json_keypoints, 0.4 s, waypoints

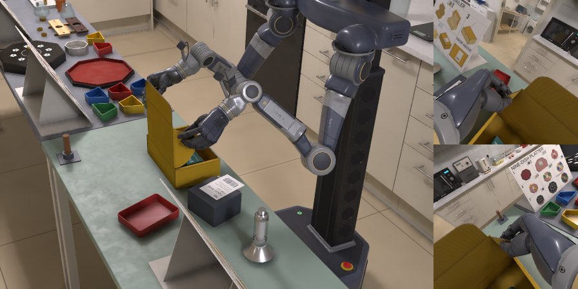R 616 -117 196, 59 58 -56, 66 -75 -9, 0, tips 14 38 124, 21 50 125, 4 53 124, -12 54 122, -28 60 109. L 597 135 195, 66 -49 -56, -54 -83 9, 0, tips 15 -38 124, 22 -51 126, 4 -52 124, -12 -51 122, -27 -54 109. Base. Camera 1152 1561 1118, -36 -77 -53, -91 41 2
{"right": {"points": [545.3, -187.0, 263.6, 609.0, -109.5, 197.1, 622.2, -124.5, 195.2], "thumb": [14.1, 37.6, 123.9], "index": [20.8, 50.2, 125.4], "middle": [4.4, 52.9, 124.0], "ring": [-12.2, 53.6, 122.1], "little": [-27.6, 60.2, 108.7]}, "left": {"points": [517.2, 194.0, 262.7, 591.5, 126.5, 196.2, 602.3, 143.2, 194.4], "thumb": [14.9, -38.0, 123.8], "index": [21.7, -51.4, 125.8], "middle": [4.0, -52.5, 123.9], "ring": [-12.3, -51.3, 122.3], "little": [-27.1, -54.3, 109.3]}, "base": [0.0, 0.0, 0.000]}

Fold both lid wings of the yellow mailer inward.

{"right": {"points": [521.6, -160.5, 255.9, 599.9, -90.6, 196.8, 609.3, -108.7, 191.7], "thumb": [16.4, 50.9, 119.2], "index": [20.0, 42.8, 122.3], "middle": [4.5, 51.7, 123.8], "ring": [-11.8, 49.3, 120.3], "little": [-27.3, 60.5, 109.6]}, "left": {"points": [498.8, 164.8, 255.7, 586.1, 107.1, 196.1, 592.6, 125.3, 191.2], "thumb": [16.4, -50.9, 119.0], "index": [20.6, -43.3, 122.7], "middle": [4.1, -50.6, 123.1], "ring": [-11.8, -47.7, 120.9], "little": [-28.0, -54.0, 109.5]}, "base": [0.4, -0.1, 0.000]}
